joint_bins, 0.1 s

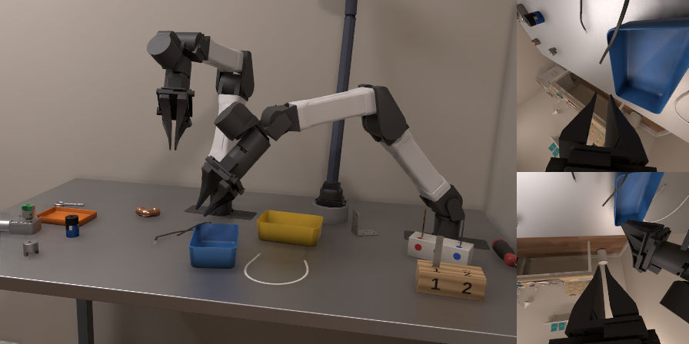R joints -9 -20 100 63 73 -24, 339 -313 239, 62 20 -76, -34 94 -4, 8. L joints 59 44 58 33 98 55, 368 -228 109, 48 -52 -70, 15 84 -52, 21. Camera 1321 158 434, -94 -26 -23, -28 96 3

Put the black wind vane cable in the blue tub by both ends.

122 124 143 118 129 129 63 129 133 120 129 126 116 85
